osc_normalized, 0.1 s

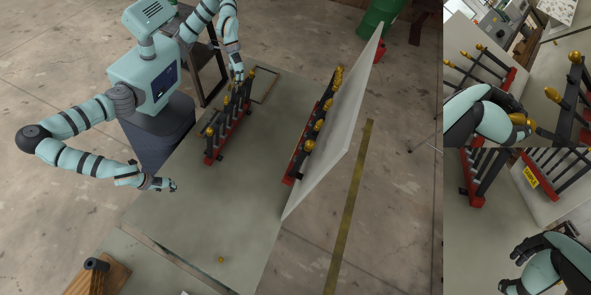R 351 -393 141, 0 1 -100, 82 57 1, 32, tips 13 17 104, 20 62 105, 5 61 105. L 401 87 356, 0 1 -100, -86 50 0, 8, tips 13 -27 104, 21 -49 105, 5 -49 105. Base. Camera 694 -620 1015, -23 49 -84, 88 48 4

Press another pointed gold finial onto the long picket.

[0.000, 0.000, 0.000, 0.000, 0.000, 0.000, 0.22, 0.000, 0.000, 0.000, 0.000, 0.000, 0.000, 0.000, 0.000, 0.000, 0.000, 0.000, 0.000, 0.000, 0.000, 0.000, 1.00, 0.000, 0.000, 0.000, 0.000, 0.000, 0.000, 0.000, 0.000, 0.000, 0.000, 0.000, 0.000]
